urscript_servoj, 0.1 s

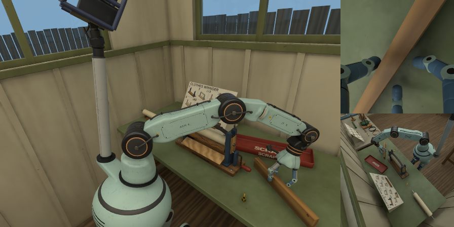R joints 40 61 50 3 80 -11, 412 -394 35, -30 17 -94, 81 -47 -35, 56, tips 0 -36 147, 31 18 147, -31 18 147. Torso joints 208. Base. Camera -347 -580 740, 57 68 -45, 74 -67 -8
servoj([0.6943, 1.0725, 0.8785, 0.0465, 1.4036, -0.2006])
rq_move(155)
set_thumb([0.000, -0.036, 0.147])
set_index([0.031, 0.018, 0.147])
set_middle([-0.031, 0.018, 0.147])
set_torso([0.208])
set_base([0.000, 0.000, 0.0000])

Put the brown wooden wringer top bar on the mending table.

servoj([0.6933, 1.0834, 0.8529, 0.0467, 1.4177, -0.1993])
rq_move(154)
set_thumb([0.000, -0.036, 0.146])
